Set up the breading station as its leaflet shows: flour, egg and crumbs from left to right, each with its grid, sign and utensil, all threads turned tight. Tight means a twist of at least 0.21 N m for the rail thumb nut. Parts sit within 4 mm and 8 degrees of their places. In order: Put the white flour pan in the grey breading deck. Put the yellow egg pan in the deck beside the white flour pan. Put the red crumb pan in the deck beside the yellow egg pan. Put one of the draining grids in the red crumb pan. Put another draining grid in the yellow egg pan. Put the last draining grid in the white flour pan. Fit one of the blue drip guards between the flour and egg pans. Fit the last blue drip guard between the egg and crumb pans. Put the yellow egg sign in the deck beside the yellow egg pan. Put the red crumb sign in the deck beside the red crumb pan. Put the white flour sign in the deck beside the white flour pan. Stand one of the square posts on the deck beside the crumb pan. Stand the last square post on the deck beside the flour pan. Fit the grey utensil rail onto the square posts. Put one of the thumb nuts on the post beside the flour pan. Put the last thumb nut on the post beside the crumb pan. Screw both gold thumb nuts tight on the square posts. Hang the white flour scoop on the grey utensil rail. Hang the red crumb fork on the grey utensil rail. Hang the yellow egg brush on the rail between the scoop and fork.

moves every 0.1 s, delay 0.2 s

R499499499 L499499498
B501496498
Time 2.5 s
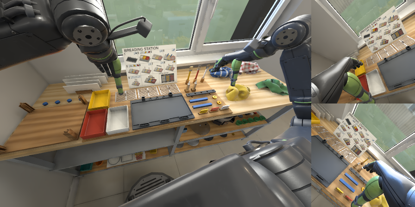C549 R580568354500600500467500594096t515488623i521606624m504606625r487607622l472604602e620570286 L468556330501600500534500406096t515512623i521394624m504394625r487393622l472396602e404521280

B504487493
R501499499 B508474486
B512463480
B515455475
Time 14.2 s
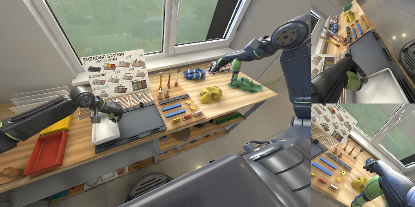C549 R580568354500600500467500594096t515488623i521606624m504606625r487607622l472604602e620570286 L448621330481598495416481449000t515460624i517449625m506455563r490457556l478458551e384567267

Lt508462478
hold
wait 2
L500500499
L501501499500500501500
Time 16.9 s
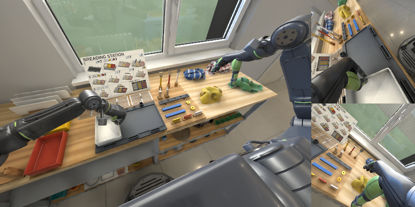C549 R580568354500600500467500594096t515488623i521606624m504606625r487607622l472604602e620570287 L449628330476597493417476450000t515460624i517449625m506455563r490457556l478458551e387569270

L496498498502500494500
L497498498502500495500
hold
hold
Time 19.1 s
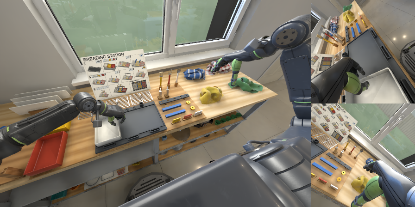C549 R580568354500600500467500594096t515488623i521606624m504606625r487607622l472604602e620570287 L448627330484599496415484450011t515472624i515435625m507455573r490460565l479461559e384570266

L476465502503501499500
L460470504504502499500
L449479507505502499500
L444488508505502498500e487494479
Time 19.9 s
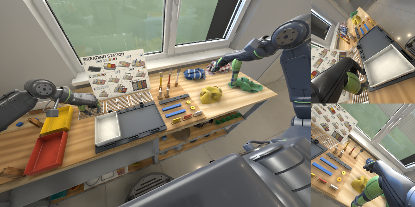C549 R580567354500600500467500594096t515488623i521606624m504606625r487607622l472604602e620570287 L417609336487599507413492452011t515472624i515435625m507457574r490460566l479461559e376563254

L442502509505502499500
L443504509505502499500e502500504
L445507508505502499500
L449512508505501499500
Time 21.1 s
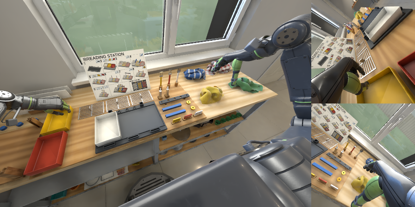C549 R580567354500600500467500594096t515488623i521606624m504606625r487607622l472604602e620570286 L369623345492597523410503457011t515472624i515435625m507457574r490460566l479461559e381569261

hold
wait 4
L499506499
L499513498
L500516498
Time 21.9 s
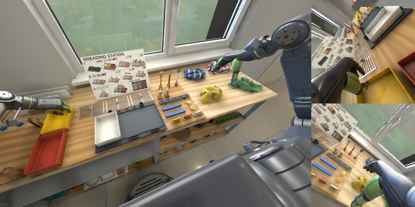C549 R580567354500600500467500594096t515488623i521606624m504606625r487607622l472604602e620570287 L368623345492597523410503456011t515472624i515435625m507457574r490460566l479461559e381569261

L500515499
L500512499499500500500
L500509499
L500505499
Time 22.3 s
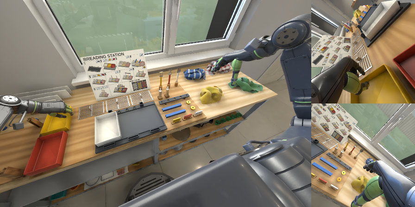C549 R580567354500600500467500594096t515488623i521606624m504606625r487607622l472604602e620570287 L368630345492597522410502456011t515472624i515435625m507457574r490460566l479461559e382572262

L500502499
L500500499
hold
hold
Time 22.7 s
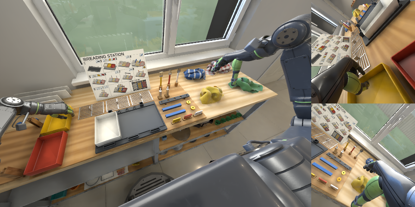C549 R580567354500600500467500594096t515488623i521606624m504606625r487607622l472604602e620570287 L368633345492597522410502456011t515472624i515435625m507457574r490460566l479461559e384573264

Lt500495500i500504500
hold
Lt500495500i500505500
Lt500495500i500505500
Lt500496500i500505500
Lt500495500i501505500
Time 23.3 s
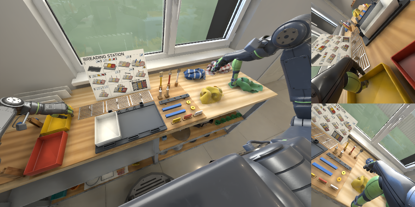C549 R580567354500600500467500594096t515488623i521606624m504606625r487607622l472604602e620570287 L368633345492597522410502456004t515467624i515439625m507457574r490460566l479461559e384573264

Lt500495500i501505500
Lt500495500i501505500
L499495498t500499499
L500486498t501485494i502515493m500500499r500500499l500500499
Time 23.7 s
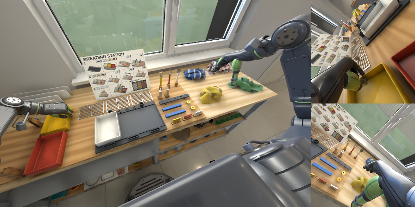C549 R580567354500600500467500594096t515488623i521606624m504606625r487607622l472604602e620570287 L368633345492597522410502456000t515461625i516445626m507457574r490460566l479461559e384573264

L500476499t503472486i505528484m500500497r500500497l500500497
L500469499t506462479i508534478e493484494
L500466498i507533479m500500497r500500497l501500497
L500467498m500500497r500500497
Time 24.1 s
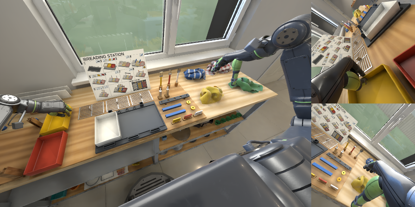C549 R580567354500600500467500594096t515488623i521606624m504606625r487607622l472604602e620570286 L368628345492597522410502456000t515460624i517448625m507457573r490460564l479461558e382571262

L500476499m500500497r500500497l501499498
L500488499m500500497r500500497l500499498
hold
Lm500500497r500499497l500500498
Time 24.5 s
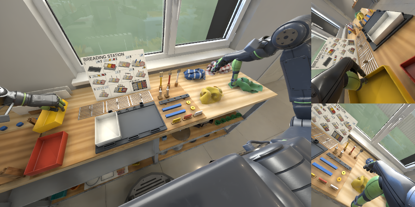C549 R580568354500600500467500594096t515488623i521606624m504606625r487607622l472604602e620570287 L368615345492597522410502456000t515460624i517449625m507456569r490460561l479461555e379565260

L500499499500500501500
Lm500500497l500499498
Lm500499498r499499499
L504494498
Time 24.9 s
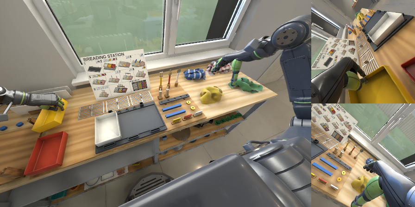C549 R580568354500600500467500594096t515488623i521606624m504606625r487607622l472604602e620570286 L368615345492597522410502456000t515460624i517449625m507456565r491459557l479460552e379565260

L510487498500500501500
L521484498500500502500t506463478m500499499r500498499l500499500
L536486498499500503500
L549491497498500503500
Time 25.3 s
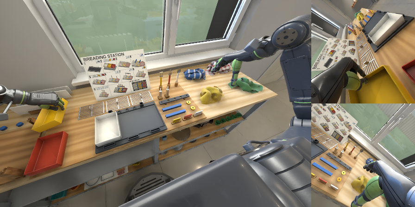C549 R580568354500600500467500594096t515488623i521606624m504606625r487607622l472604602e620570286 L370613345491597522410501456000t515460624i517449625m507455563r490459556l479459551e378564258

L558494497499500503500e495497491
L562497497499499504500
L563497497499499504500
L564498497499500503500
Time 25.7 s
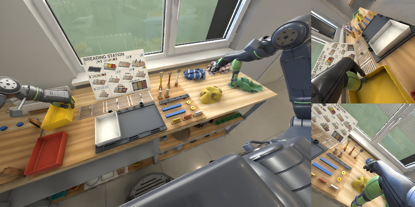C549 R580568354500600500467500594096t515488623i521606624m504606625r487607622l472604602e620570287 L390609344487597520410497456000t515460624i517448625m507455562r490457556l478458551e375564252

L562498497499500503500
L562499497498499504500e510494521
L562498498499499504500
L561498497499500503500
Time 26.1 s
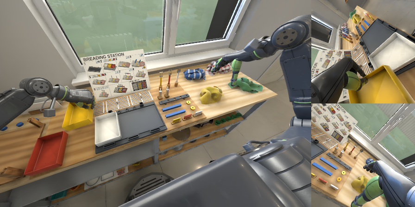C549 R580568354500600500467500594096t515488623i521606624m504606625r487607622l472604602e620570287 L417609343481596519411491456000t515460624i517448625m507455562r490457556l478458551e377563256

L562498496498500503500
L562498497499499504500
L561499498499499504500
L558502497499499503500e533496533
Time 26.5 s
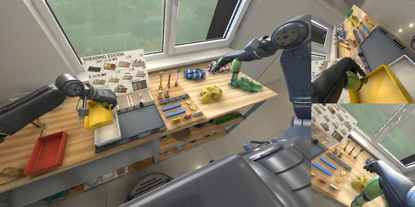C549 R580568354500600500467500594096t515488623i521606624m504606625r487607622l472604602e620570287 L445608341476596517412486456000t515460624i517448625m507455562r490457556l478458551e384561268

L551505497499500503500
L538508497
L522510498500500501500
L510509498500499501500
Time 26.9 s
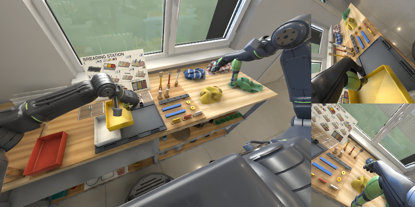C549 R580568354500600500467500594096t515488623i521606624m504606625r487607622l472604602e620570286 L470609340471594515413480455000t515460624i517448625m507455562r490457556l478458551e399560282

L505506499
L503504499
L502502498
L501500498
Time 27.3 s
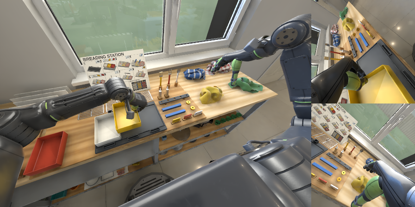C549 R580567354500600500467500594096t515488623i521606624m504606625r487607622l472604602e620570286 L476614340469594514413479455000t515460624i517448625m507455562r490457556l478458551e404562286

hold
hold
L499499499500500501500
hold
hold
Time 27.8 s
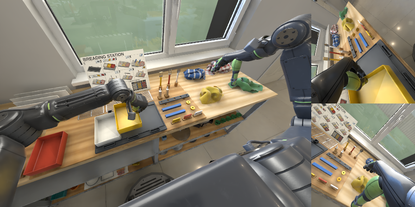C549 R580567354500600500467500594096t515488623i521606624m504606625r487607622l472604602e620570286 L477614340470594515413479455000t515460624i517448625m507455562r490457556l478458551e404563286

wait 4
L500499499
L502501499
L503503499500501501500
L503503499
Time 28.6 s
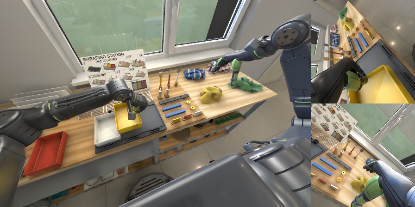C549 R580567354500600500467500594096t515488623i521606624m504606625r487607622l472604602e620570286 L477615340469594515414478455000t515460624i517448625m507455562r490457556l478458551e405563286

L503502499500501501500
L502503499
L500504499
L499504499
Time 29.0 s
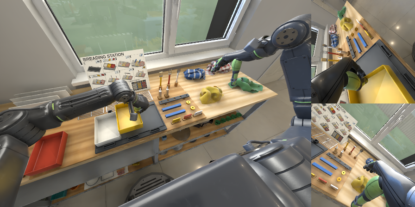C549 R580568354500600500467500594096t515488623i521606624m504606625r487607622l472604602e620570286 L479616340468594515413477456000t515460624i517448625m507455562r490457556l478458551e406564287

L499503499
L499504499
L500504499
L500504498
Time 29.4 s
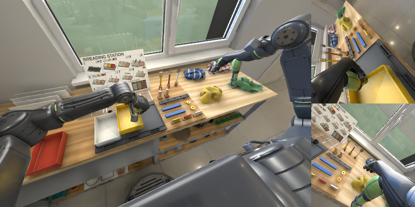C549 R580567354500600500467500594096t515488623i521606624m504606625r487607622l472604602e620570286 L479619340468594515413477456000t515460624i517448625m507455562r490457556l478458551e406565287

L500504498
L499504499
L499503499
L499503499
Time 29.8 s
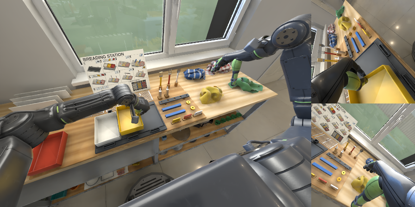C549 R580567354500600500467500594096t515488623i521606624m504606625r487607622l472604602e620570286 L479621340468594515413477456000t515460624i517448625m507455562r490457556l478458551e407566286

L500504499
L500504499
L500503498
L499503498
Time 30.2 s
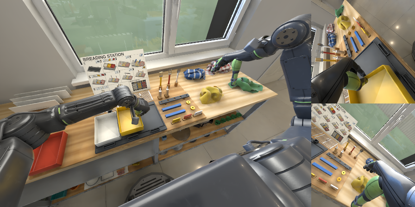C549 R580567354500600500467500594096t515488623i521606624m504606625r487607622l472604602e620570286 L479623340468594515413477456000t515460624i517448625m507455562r490457556l478458551e407567286

L499504499
L500504499
L500504499
L499504499
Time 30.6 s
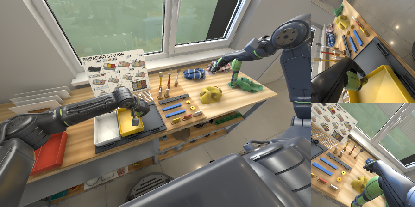C549 R580567354500600500467500594096t515488623i521606624m504606625r487607622l472604602e620570286 L479626340468594515413477456000t515460624i517448625m507455562r490457556l478458551e407569286

L499504499
L499504499
L500503499
L499501498501500497500
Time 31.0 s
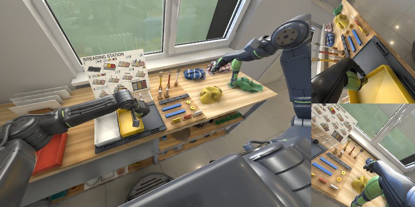C549 R580567354500600500467500594096t515488623i521606624m504606625r487607622l472604602e620570286 L479628340468594515413477456000t515460624i517448625m507455562r490457556l478458551e407570286

L497499497502500495500i507532480
L495498497503500494500
L495498497503500494500
L496498498502500494500
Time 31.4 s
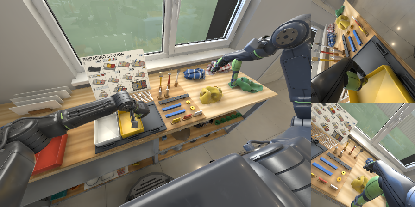C549 R580568354500600500467500594096t515488623i521606624m504606625r487607622l472604602e620570286 L478629340472595516412481456000t515460624i517448625m507455562r490457556l478458551e405572284

L497498498501500495500
L498498499501500498500e496497498
hold
hold
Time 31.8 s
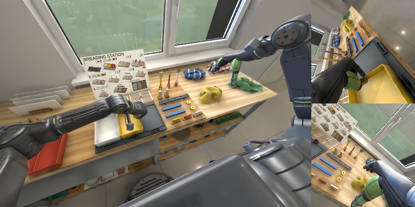C549 R580567354500600500467500594096t515488623i521606624m504606625r487607622l472604602e620570286 L477629340480596519411490455000t515459624i517448625m507455562r490457556l478458551e401574281

hold
L499499498t505471486i505525487
Lt502490496i502509496
Lt500501500i500499500
L500499499t500503500i499497500
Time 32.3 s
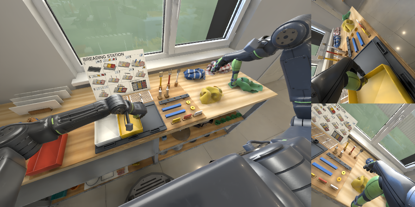C549 R580568354500600500467500594096t515488623i521606624m504606625r487607622l472604602e620570286 L477629340480596519411491455000t515459624i517448625m507455562r490457556l478458551e400573280

Lt500505500i499496500
Lt500511500i498489500m500501505r500502504l501502502
L499499499500500499500i499490500m500502507r500501504l500501503
Lt500506500m500503506r500502507l501502506
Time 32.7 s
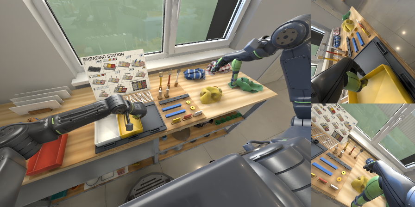C549 R580568354500600500467500594096t515488623i521606624m504606625r487607622l472604602e620570286 L477629340480596519411491455000t515464624i516444625m507455563r490457556l478458551e400573281

Lt500501500m500502504r500500504l500501504
Lm500501503r500500503l500500503
Lr500500502l500500502
Lm499500502r500500502
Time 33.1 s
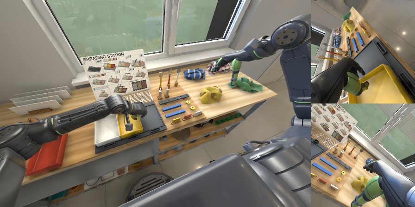C549 R580568354500600500467500594096t515488623i521606624m504606625r487607622l472604602e620570286 L477629340481596519411491455010t515472624i515435625m507458571r490459563l478460557e400573280

Lm499499502
Lr500501501l500500501
L500496499r500501501
L500485499m500499501
L498472498
L488464493499500499500
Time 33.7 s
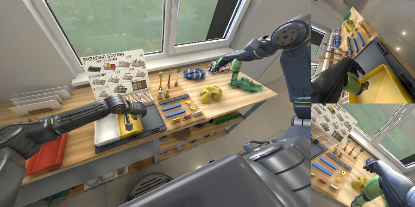C549 R580568354500600500467500594096t515488623i521606624m504606625r487607622l472604602e620570286 L477628340481596519411491455011t515472624i515434625m506457573r490460566l478460559e400573280

L476463488498500498500
L462470483498499497500
L452481478497499497500
L447489477497500497500
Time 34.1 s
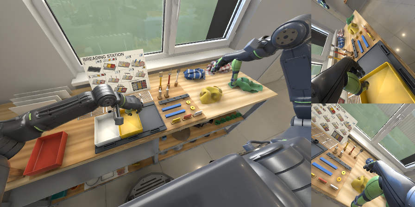C549 R580568354500600500467500594096t515488623i521606624m504606625r487607622l472604602e620570286 L470613337483597518411493455011t515472624i515434625m506457574r490460566l478460559e394566278

L447494477497500497500e469493458
L448498476496499497500
L447499476496499497500
L447500476497500497500
